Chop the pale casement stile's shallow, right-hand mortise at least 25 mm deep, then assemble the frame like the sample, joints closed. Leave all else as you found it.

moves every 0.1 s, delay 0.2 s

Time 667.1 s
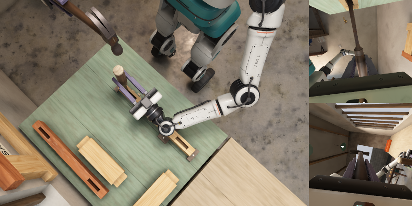C577 R443662350568465435525594475034e424691464 L467733325431484571428499430034e579720304

R483635505527500529500
R490578505515500514500
R501500500500501498500
R507465497497501495500
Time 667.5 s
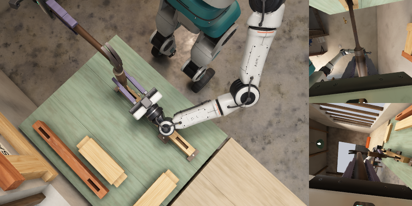C577 R437698352573498431501600497039e425693463 L467733325431484571428499430034e579720304

R509445496493500492500
R510413497484500484500
R510407498480500480500e498499495
R504451499488499488500e498497496
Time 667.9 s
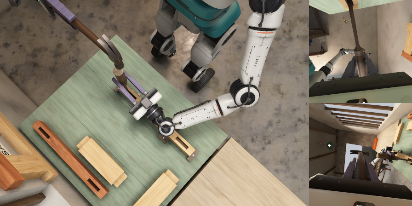C577 R440681350571484431511599489034e425692465 L467733325431484571428499430034e579720304

R497518500503499502500e500499500
R488597501520500520500e501499504
R482637505527501529500e500498502
R489579505515500514500e500500500
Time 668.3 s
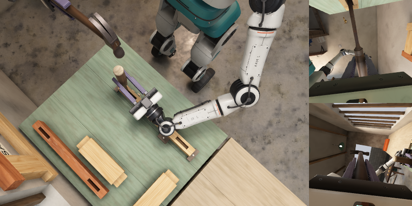C577 R441673350571478433515598484034e424691464 L467733325431484571428499430034e579720304

R501497501502500500500e500500501
R504449496503501501500
R502424495503501502500
R500439498500500500500
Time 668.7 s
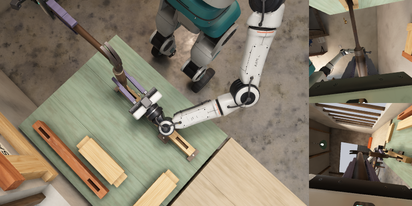C577 R438694351572498431502600498034e424692464 L466733325431484571428499430034e579720304

R500478499
R499496499
L501507500
R503492499493500494500
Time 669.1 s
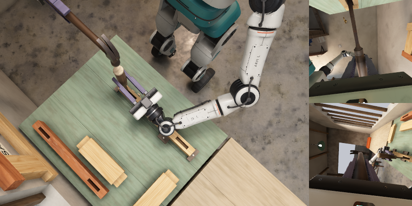C577 R438675350572503431498600502034e422684464 L467733325431484571428499430034e579720304

R510466497481500482500
R515446498472499472500
R507474500483499482500
R498525501502499501500
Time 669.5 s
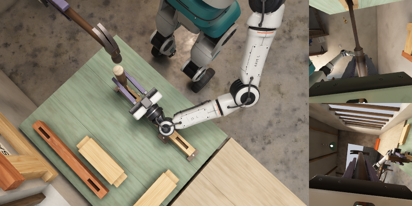C577 R441666350570478432515598484034e423687464 L467733325431484571428499430034e579720304

R488595503520500521500
R483635506527501529500e498492503
R489578505515501514500e499496502
R501500501500500498500e500500501
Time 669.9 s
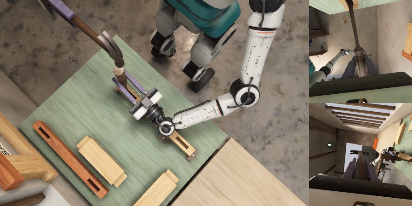C577 R439691351572498431500600498034e424691464 L467733325431484571428499430034e579720304

R506465497497500495500e499495503
R509445496493500491500e499495502
R511415496485500485500e500499500
R510408497481500481500e500505494 L501506500
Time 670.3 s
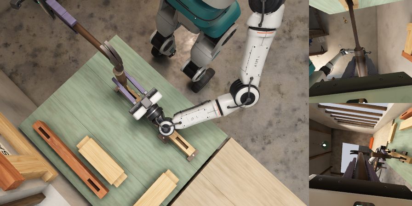C577 R439689351572492431506600494034e424692464 L466733325431483571428499430034e579720304

R504451499489500489500e500505495 L501506499
R497517501502499502500
R487597502519500520500
R482636505528500528500
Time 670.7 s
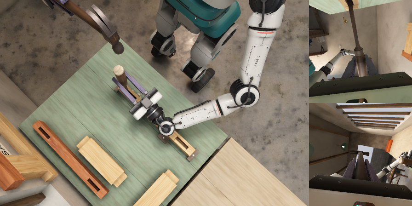C577 R443664350569471434520596479034e424691464 L467733325431483571428499430034e579720304

R490579505516500514500
R501499501501500499500
R503450496501501499500 L501507499
R502426495502501501500e492470500
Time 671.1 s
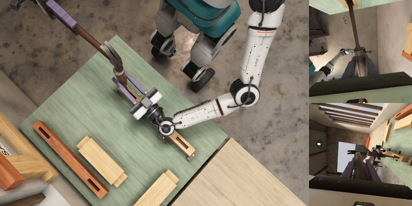C577 R438697352573499431500600499037e424692464 L467733325431484571428499430034e579720304

R502439498499500500500
R501478500
hold
hold
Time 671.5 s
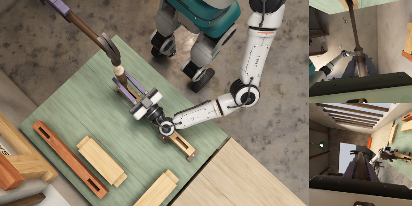C577 R439675350572503431498600502034e422684464 L467733325431483571428499430034e579720304

R509465497481500482500 L501506500
R515443496470500470500
R507471499
R498526501502500501500
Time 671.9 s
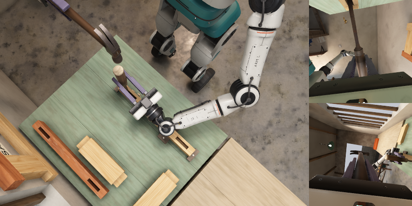C577 R442662349569471434520596479034e424691463 L467733325431484571428499430034e579720304

R489595503520500521500
R483635507527500529500 L501507500
R489578505515500514500
R501501500500500498500
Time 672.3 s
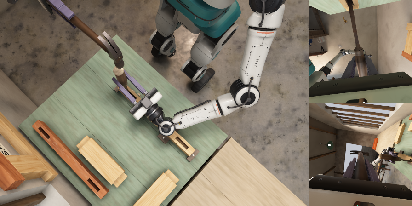C577 R438695351572502431497600499035e424691464 L467733325431484571428499430035e579720304

R507465496497500495500e498489504
R509445496493500491500e497488503 L501506498
R510414496485500485500e499497499
R510408496481500481500
